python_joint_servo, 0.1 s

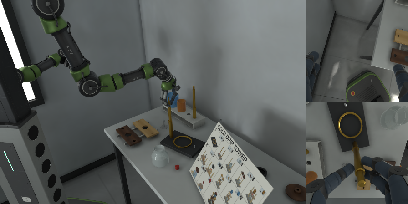R joints 56 7 90 14 -62 157, 367 -605 969, -5 4 -100, -81 58 6, 10, tips 0 -14 144, 12 16 147, -12 10 146. L joints -20 10 85 49 -87 67, 524 -57 998, 28 -29 -91, -59 -80 7, 126, tips 0 75 145, 12 -74 147, -12 -74 147. Torso joints 825. Base. Camera -876 -884 1690, 84 25 -48, 23 -97 -10
right.servo_j([0.975, 0.114, 1.564, 0.241, -1.087, 2.737])
right.gripper.move(0.010)
right.move_thumb(0.000, -0.014, 0.144)
right.move_index(0.012, 0.016, 0.147)
right.move_middle(-0.012, 0.010, 0.146)
left.servo_j([-0.354, 0.178, 1.483, 0.847, -1.527, 1.170])
left.gripper.move(0.126)
left.move_thumb(0.000, 0.075, 0.145)
left.move_index(0.012, -0.074, 0.147)
left.move_middle(-0.012, -0.074, 0.147)
torso.move(0.825)
base.move(0.000, 0.000, 0.000)

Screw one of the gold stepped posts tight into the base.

right.servo_j([0.975, 0.115, 1.563, 0.242, -1.086, 2.736])
right.gripper.move(0.029)
right.move_thumb(0.000, -0.022, 0.145)
right.move_index(0.012, 0.023, 0.146)
right.move_middle(-0.012, 0.025, 0.147)
